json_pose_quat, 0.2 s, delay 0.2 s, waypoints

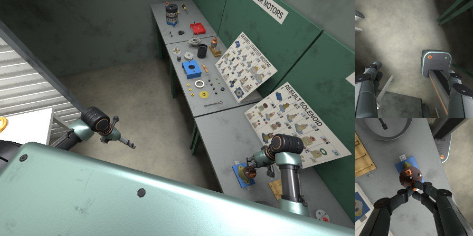R 356 -296 935, -12 7 -99, -14 99 8, 0, tips 0 -9 145, 12 8 147, -12 3 146. L 293 359 979, 0 0 -100, 0 -100 0, 126, tips 0 75 145, 12 -74 147, -12 -74 147. Base. Camera 117 17 1660, 49 12 -86, 25 -97 0
{"right": {"position": [0.356, -0.296, 0.935], "rotation": [0.059, 0.074, -0.995, -0.037], "gripper": 0.000, "thumb": [0.000, -0.009, 0.145], "index": [0.012, 0.008, 0.147], "middle": [-0.012, 0.003, 0.146]}, "left": {"position": [0.293, 0.359, 0.979], "rotation": [0.001, -1.000, -0.001, -0.001], "gripper": 0.126, "thumb": [0.000, 0.075, 0.145], "index": [0.012, -0.074, 0.147], "middle": [-0.012, -0.074, 0.147]}, "base": [0.000, 0.000, 0.000]}

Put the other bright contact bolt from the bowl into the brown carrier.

{"right": {"position": [0.356, -0.296, 0.927], "rotation": [0.058, 0.073, -0.995, -0.037], "thumb": [0.000, -0.005, 0.144], "index": [0.012, 0.003, 0.145], "middle": [-0.012, 0.003, 0.145]}, "left": {"position": [0.292, 0.359, 0.980], "rotation": [0.002, -1.000, -0.001, -0.001]}}
